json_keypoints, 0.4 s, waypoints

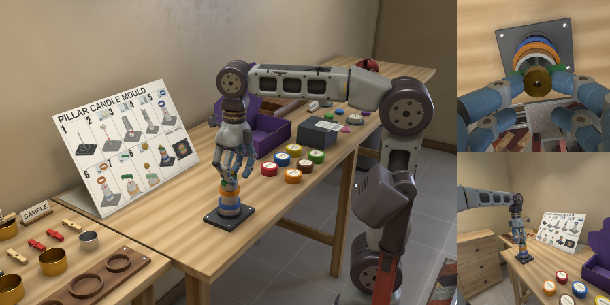R 637 132 140, 0 1 -100, -13 -99 -1, 19, tips 17 -14 146, 18 21 146, -18 24 146, -18 -24 147. Base. Camera 55 976 695, 52 -74 -43, -82 -58 0
{"arm": {"points": [636.6, 131.4, 259.5, 639.6, 151.8, 139.7, 634.5, 113.2, 139.3], "thumb": [17.3, -13.7, 145.7], "index": [18.4, 21.3, 145.8], "middle": [-18.4, 23.9, 146.4], "ring": [-18.4, -24.2, 146.6]}, "base": [0.0, 0.0, 0.000]}

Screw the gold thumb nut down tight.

{"arm": {"points": [642.4, 139.5, 256.3, 651.2, 148.7, 136.4, 634.8, 131.2, 136.2], "thumb": [18.7, 12.2, 131.9], "index": [18.4, -0.2, 138.0], "middle": [-18.4, 23.7, 145.9], "ring": [-18.4, -23.6, 145.9]}}
